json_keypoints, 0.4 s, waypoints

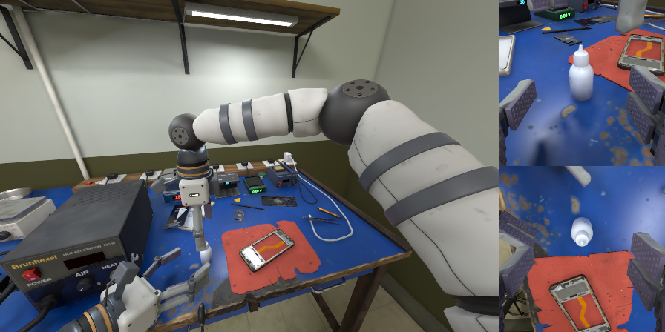R 474 -119 869, 0 0 -100, 94 -35 0, 90. L 452 -73 807, 42 -88 -23, -90 -43 0, 87. Camera 150 -49 1160, 78 -49 -38, -53 -85 0
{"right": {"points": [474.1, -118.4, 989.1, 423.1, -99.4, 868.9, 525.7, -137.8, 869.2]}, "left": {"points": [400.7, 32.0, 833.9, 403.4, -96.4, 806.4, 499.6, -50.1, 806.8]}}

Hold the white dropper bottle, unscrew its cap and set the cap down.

{"right": {"points": [475.0, -118.9, 985.0, 453.3, -106.8, 865.0, 497.2, -131.6, 865.1]}, "left": {"points": [418.3, -1.8, 814.8, 438.6, -121.7, 787.2, 499.6, -92.3, 787.4]}}
